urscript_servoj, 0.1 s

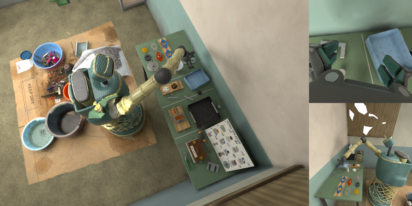R joints 132 0 39 90 102 53 99, 873 49 105, 52 -24 -82, -40 -92 2, 112. Torso joints 487. Base. Camera 267 -707 1648, 7 30 -95, 95 -32 -3
servoj([2.3082, -0.0061, 0.6747, 1.5662, 1.7869, 0.9301, 1.7346])
rq_move(0)
set_torso([0.487])
set_base([0.000, 0.000, 0.0000])

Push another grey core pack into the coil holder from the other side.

servoj([2.2512, -0.0391, 0.7092, 1.4720, 1.7707, 0.9031, 1.6400])
set_base([0.000, 0.000, 0.0001])
